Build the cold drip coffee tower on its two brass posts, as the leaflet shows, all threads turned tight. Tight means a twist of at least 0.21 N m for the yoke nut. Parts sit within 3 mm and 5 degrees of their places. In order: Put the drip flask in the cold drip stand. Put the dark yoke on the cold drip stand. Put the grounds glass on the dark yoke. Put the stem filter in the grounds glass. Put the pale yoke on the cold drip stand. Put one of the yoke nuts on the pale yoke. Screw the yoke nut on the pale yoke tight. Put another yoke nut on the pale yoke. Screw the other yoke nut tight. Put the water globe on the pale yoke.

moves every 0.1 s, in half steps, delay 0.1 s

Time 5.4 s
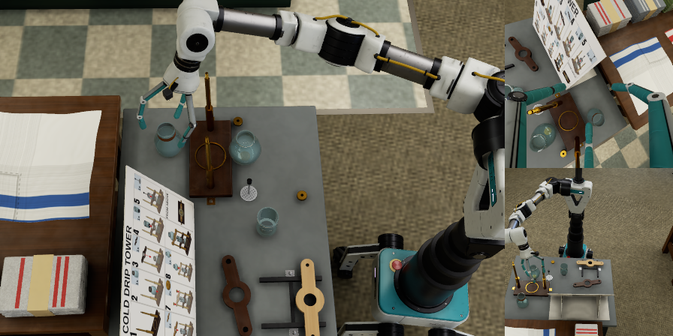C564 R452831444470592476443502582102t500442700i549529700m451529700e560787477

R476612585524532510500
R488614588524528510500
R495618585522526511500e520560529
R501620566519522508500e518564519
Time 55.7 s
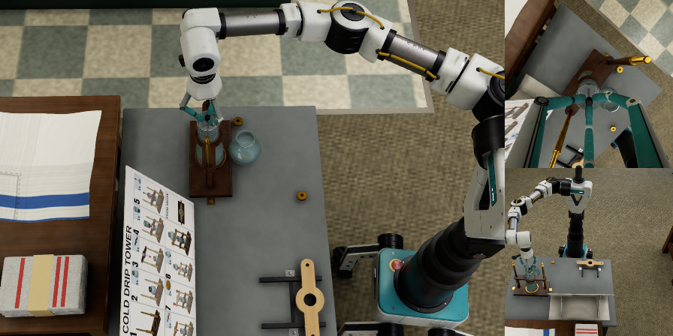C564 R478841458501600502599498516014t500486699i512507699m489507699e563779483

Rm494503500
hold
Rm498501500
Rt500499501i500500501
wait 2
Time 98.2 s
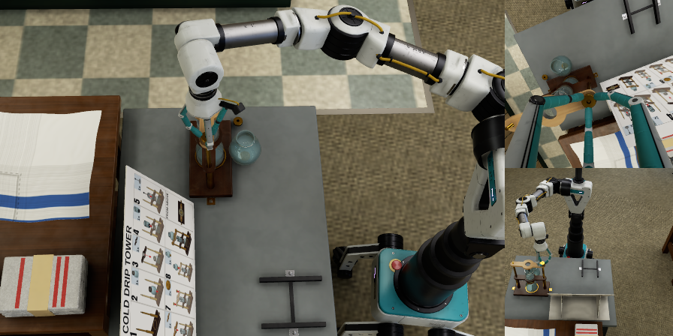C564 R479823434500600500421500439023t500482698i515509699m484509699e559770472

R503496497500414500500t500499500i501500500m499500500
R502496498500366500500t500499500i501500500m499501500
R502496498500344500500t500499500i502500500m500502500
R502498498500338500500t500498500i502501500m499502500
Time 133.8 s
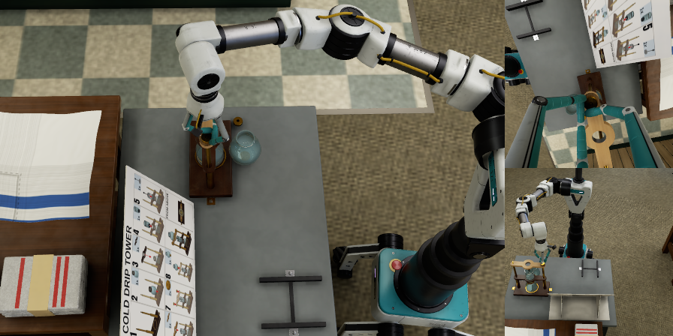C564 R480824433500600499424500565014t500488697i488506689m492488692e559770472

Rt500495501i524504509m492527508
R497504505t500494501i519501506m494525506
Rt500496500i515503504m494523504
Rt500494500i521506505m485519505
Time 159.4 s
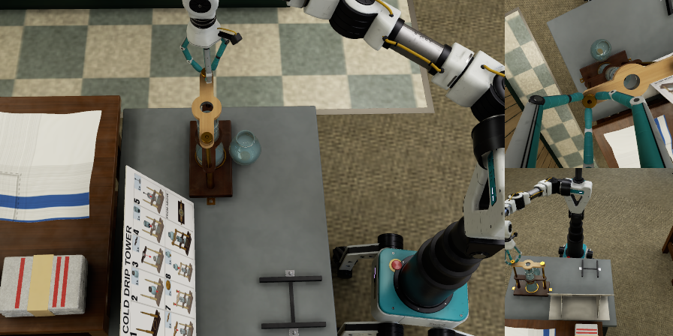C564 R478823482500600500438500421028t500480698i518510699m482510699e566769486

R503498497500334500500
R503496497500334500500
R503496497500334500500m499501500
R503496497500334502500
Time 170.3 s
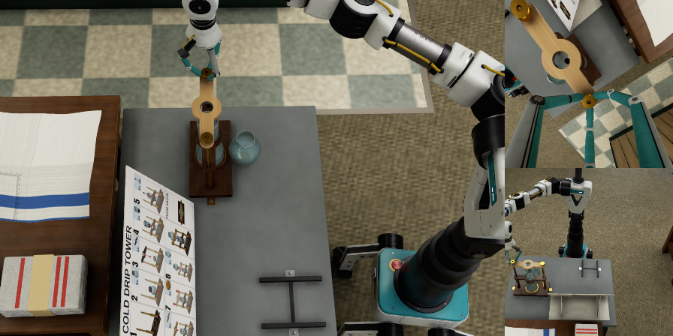C564 R478824482500600500464500593022t500482698i517507698m486510698e566769486

R503498497500666502500
R503498497500666500500
R503498497500666500500i473488489m522481489
R503498497500666500500
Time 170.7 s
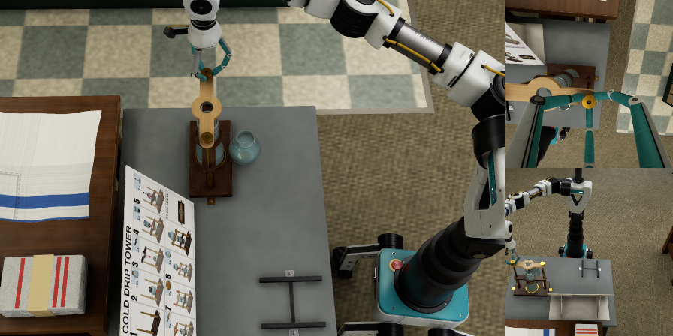C564 R478824482500600500559500580022t500482698i516507698m486510698e566769487

R502498498500666500500
R502498498500666500500
R502498498500666500500
R503498497500666500500
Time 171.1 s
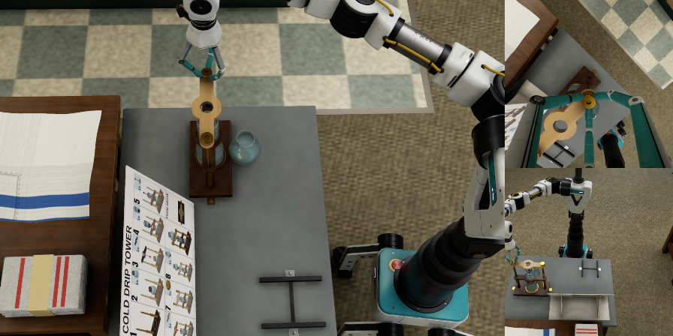C564 R478824482500600500600500504022t500482698i516508698m485509698e566769487

R503498497500666500500
R503498497500666500500
R502498498500666498500
R502498498500666498500
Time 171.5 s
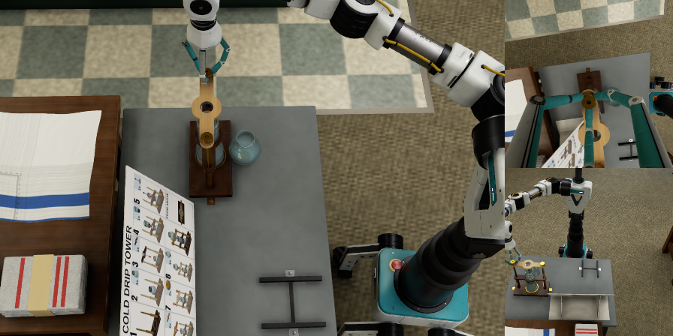C564 R478824482500600500566500425022t500482698i516508698m485509698e566769487

R502498498500666500500
R503498497502666500500i473489489m522481489
R502498498502666500500
R502498498500666500500
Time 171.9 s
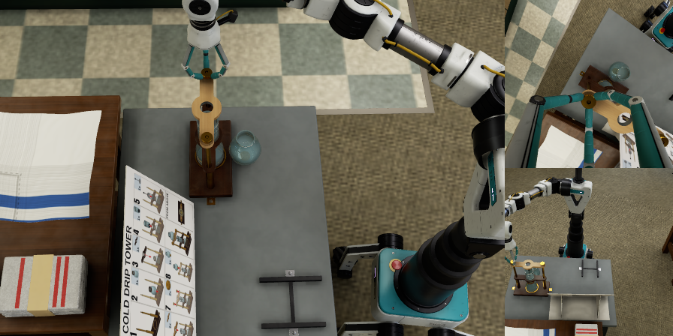C564 R478824482500600500483500401022t500482698i515509698m485508698e566770486

R502498498500668500500
R502498498500668500500
R502498498500640500500i474487489m524484489
R502496498500594500500
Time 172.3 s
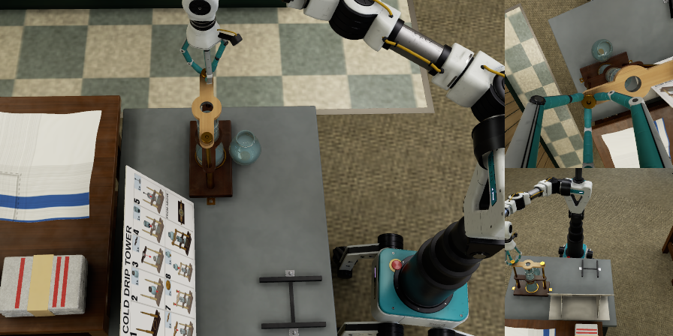C564 R478824482500600500413500451022t500482698i515509698m484507698e565770486

R502496498500522500500t500510497i487493495m513492495
R503496497500446500500t500501500i500501500m500499500
R503496497500386500500t500499500i500501500m499500500
R503496497500352500500t500499500i501501500m499501500
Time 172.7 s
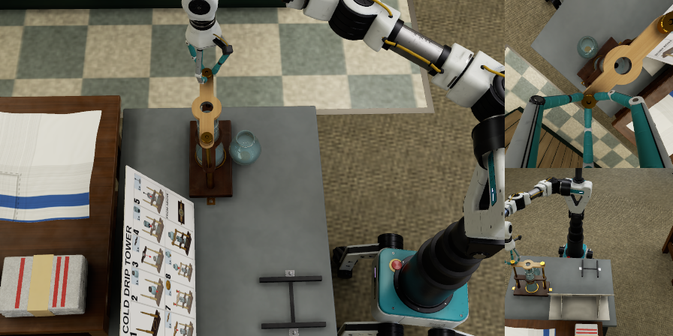C564 R478824482501600500405500468024t500481698i516509699m483507699e565770486

R503496497500340500500t500499500i501500500m499501500
R503496497500336500500t500498500i502500500m498501500
R503496497500334500500t500498500m498501500
R505498497500334500500i502501500m498502500
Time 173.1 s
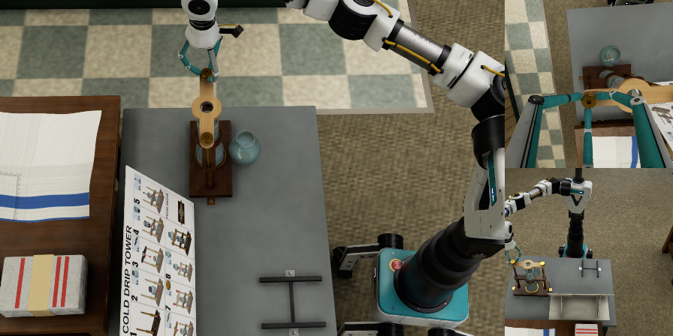C564 R478824482501600500468500405030t500479698i518511699m481508699e565769486

R505498497500334500500t500498500i502501500m499502500
R505498497500334502500m499503500
R503496497500334502500t500498501
R503496497500334500500i501500501
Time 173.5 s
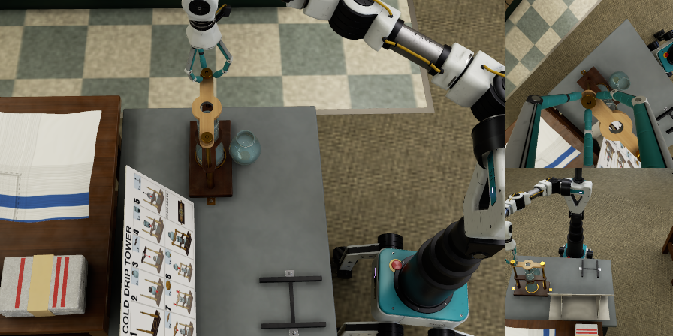C564 R478824482500600500544500410034t500477699i520512699m479511699e566769486

R503498497500334500500
R503498497500334500500i501500500
R504498499500334500500
R504498499500334500500
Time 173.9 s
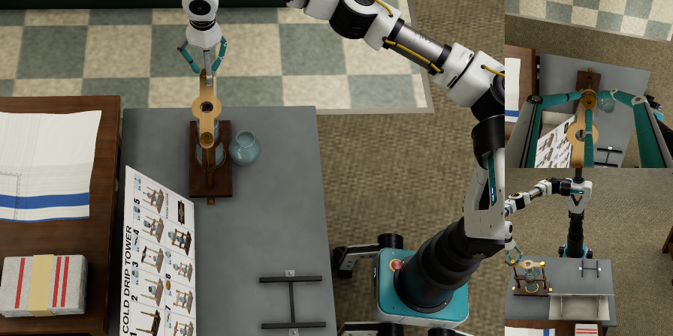C564 R477824482500600500599500489036t500475699i521512700m479512699e566769486

R504496499500334500500
R503496497500334500500
R503496497500334500500
R503498497500334500500
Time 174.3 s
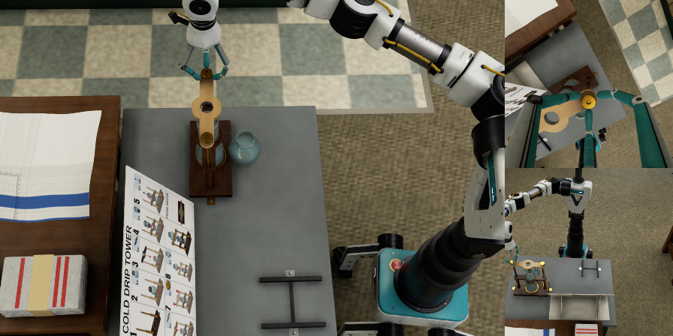C564 R478824482500600500571500571036t500475699i522512699m479512699e566769486

R503498497500334500500
R503498497500334500500
R503496497500334500500
R504496499500334500500
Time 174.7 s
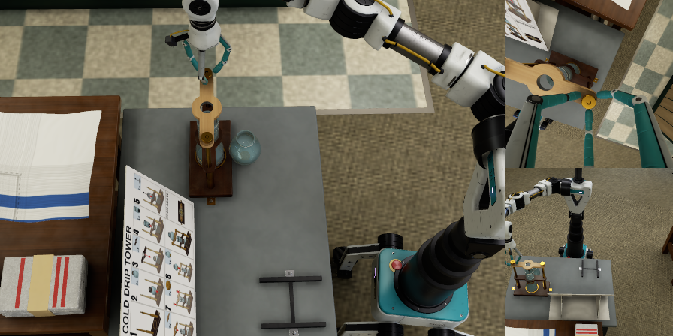C564 R477824482500600500489500599036t500475699i522512699m479512699e566769486

R504496499498334500500
R504498499498334500500
R503498497500360500500t500506500i495498500m504498500
R503498497500406500500t500511500i491495500m509495500
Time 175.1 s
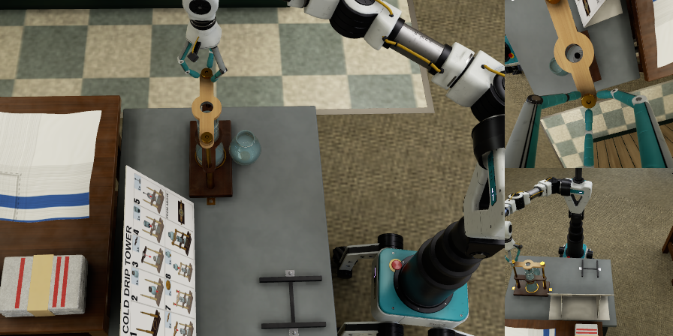C564 R478824482500600499416500554036t500476700i521512699m479512699e566769486

Rt500510500i490495500m509495500
Rt500504498i496498498m504498498
Rt500511495i487491494m514492494
Rt500519492i477485489m523487489
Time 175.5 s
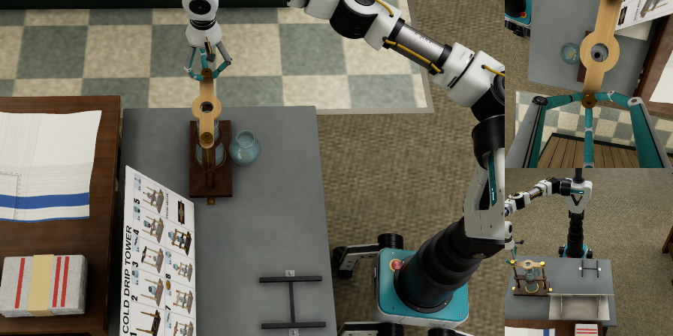C564 R478824482500600500404500527024t500481700i516510699m484509699e566769486

Rt500521492i476485489m524487489
hold
Rt500519493
R503496497500524500500
R503496497500570500500
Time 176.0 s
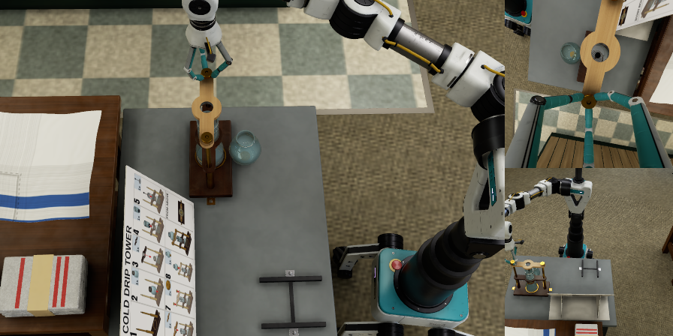C564 R478824482500600500404501529022t500483698i515509699m485509698e566769486

R503496497500612500500
R503496497502640500500
R503496497502650500500
R503496497502654500500m522485490
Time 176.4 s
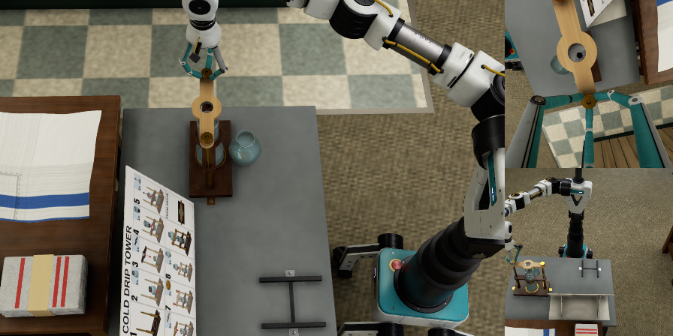C564 R478824482500600500441500581022t500483698i516508699m485510698e566769486

R503496497500656500500
R502496498500656502500
R502496498500656500500
R503496497502656500500
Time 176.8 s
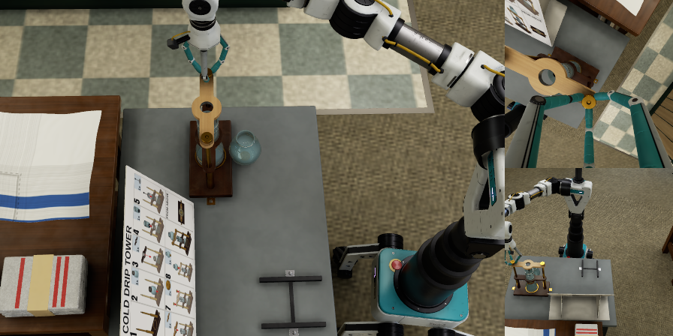C564 R478824482500600500520500598022t500483698i515508699m485509698e566769487

R503496497502656500500
R503496497502656500500
R503496497500656500500
R502496498500656500500
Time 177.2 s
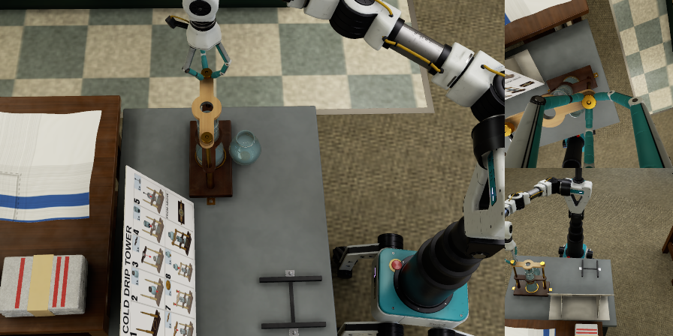C564 R478824482500600500586500550022t500483698i515509699m485509698e566769487

R503496497500656500500
R503494497500656500500
R505494497500630500500
R505494497500586500500
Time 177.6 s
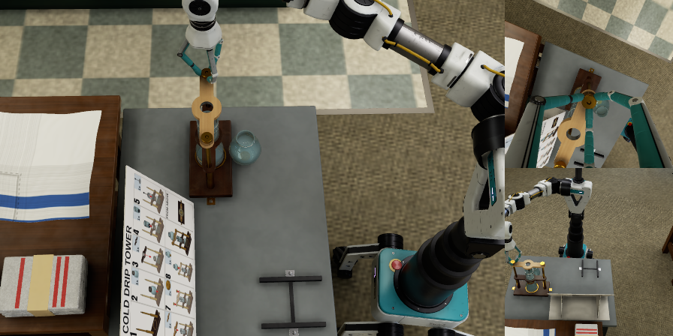C564 R478824482500600500596500471022t500483698i515509699m485509698e566769486

hold
hold
Ri475486489m522484490
hold
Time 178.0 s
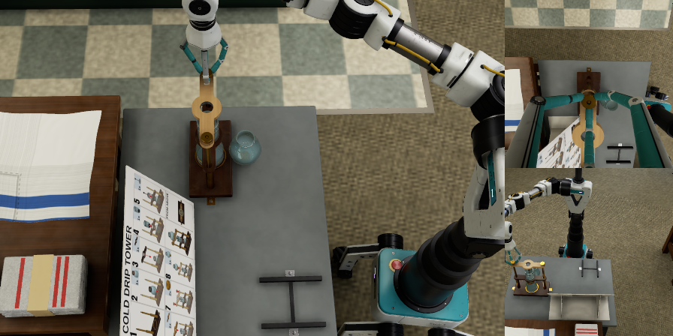C564 R478824482500600500589500454022t500483698i515509699m485509698e566769486

hold
R503494497502512500500t500523491i470483485m529481486
R503494497502524500500t500525491i468482484m530480485
R503494497502534500500i468481484
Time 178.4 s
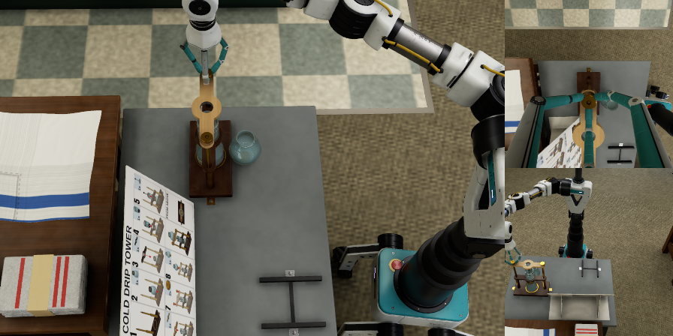C564 R478824482500600500587500450022t500483698i515509698m485509698e566769486

R503494497500538500500
R503494497500540502500m531480485
R503494497500540502500
R503494497500540502500
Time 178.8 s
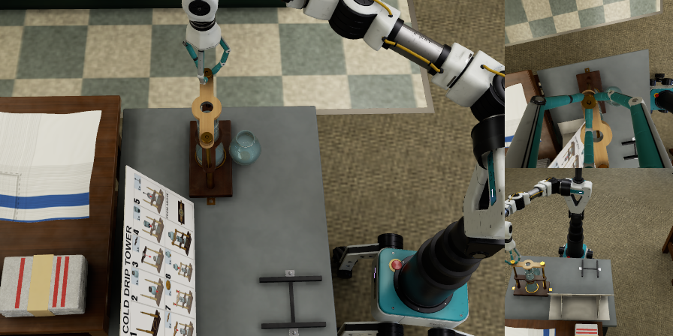C564 R478824482500600500574500433022t500483698i515509698m485509698e566769487

R503494497500540500500
R503494497500540500500
R503494497500538500500
R503494497500538500500
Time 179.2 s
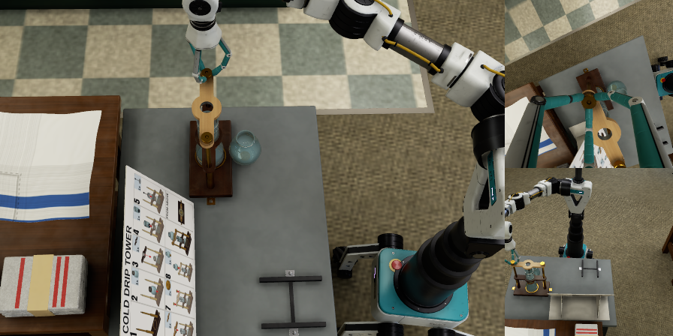C564 R478824482500600500558500419022t500483698i515509699m485509698e566770487

R503494497500538500500
R503494497500540500500
R503494497502540500500
R503494497502540500500
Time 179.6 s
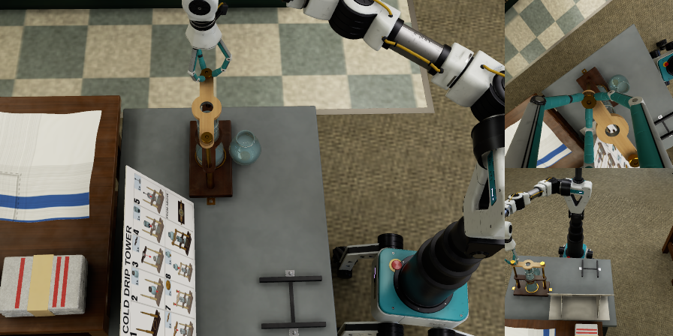C564 R478824482500600500543500410022t500483698i515509699m485509698e566770486

R503494497502540500500
R503494497500540500500
R503494497500538500500
R503494497500538500500
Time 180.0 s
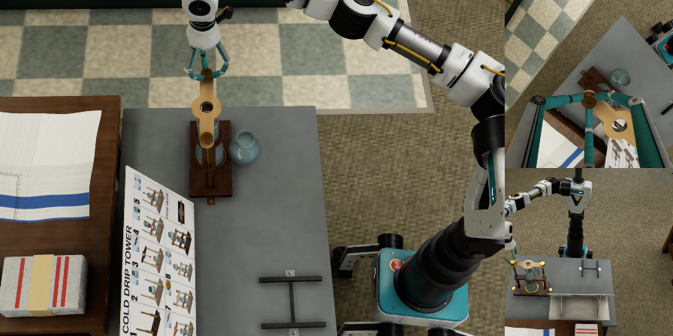C564 R478824482501600500522500402022t500483698i515509699m485509698e565769486

R503494497500538500500
R503494497500540502500
R503494497500540502500
R505494497500540500500
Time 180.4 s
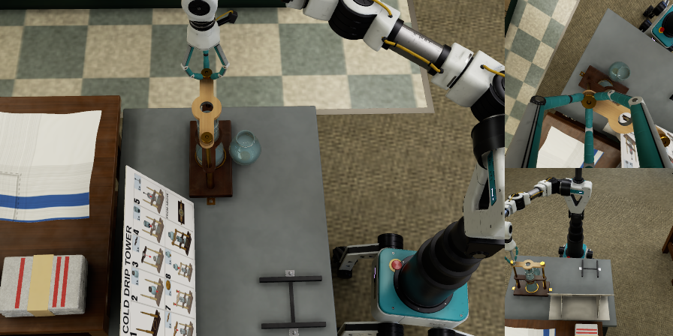C564 R478824482500600500499500400022t500483698i515508699m485509698e566770486

R503494497500540500500
R503494497500540500500
R503494497502538500500
R503494497502538500500i467482483m529479485
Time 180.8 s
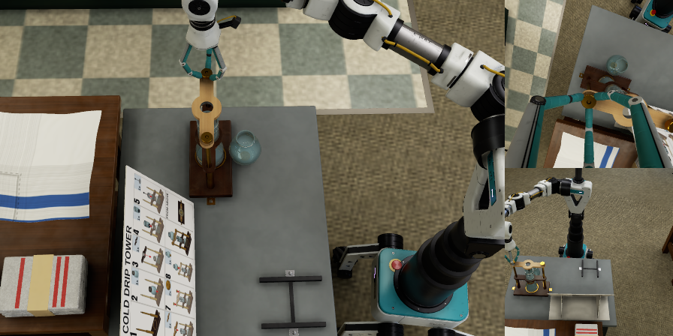C564 R478824482500600500477500403022t500483698i515508699m485509698e565770486

R503494497500538500500
R503494497500540500500
R502494498500540500500
R503494497500540500500
